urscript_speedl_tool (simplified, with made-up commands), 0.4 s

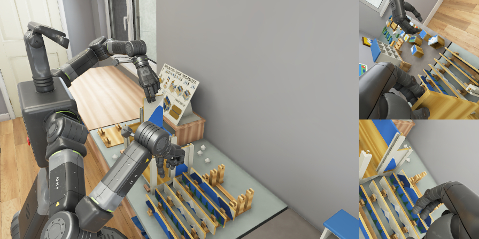R -22 558 648, 0 100 1, 47 -1 88, 36, tips 15 22 124, 24 72 126, 6 72 125, -10 40 66, -21 39 59. L -110 455 988, 22 97 9, -35 -1 94, 3, tips 15 -37 124, 23 -56 125, 5 -55 125, -10 -40 61, -20 -36 57. Base. Camera 1719, 2 49 87, 100 -4 0

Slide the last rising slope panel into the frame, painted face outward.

right: speedl(in_tool([-0.001, 0.000, 0.000, 0.00, 0.00, 0.00]), a=5)
right: rq_move(160)
right: set_thumb([0.000, 0.000, 0.000])
right: set_index([0.000, 0.000, 0.000])
right: set_middle([0.000, 0.000, 0.000])
right: set_ring([0.000, 0.000, 0.000])
right: set_little([0.000, 0.000, 0.000])
left: speedl(in_tool([-0.041, -0.140, 0.021, -0.11, 0.00, -0.39]), a=5)
left: rq_move(255)
left: set_thumb([0.000, 0.000, 0.000])
left: set_index([0.000, 0.000, 0.000])
left: set_middle([0.000, 0.000, 0.000])
left: set_ring([0.000, 0.000, 0.000])
left: set_little([0.000, 0.000, 0.000])
set_base([0.000, 0.000, 0.000])
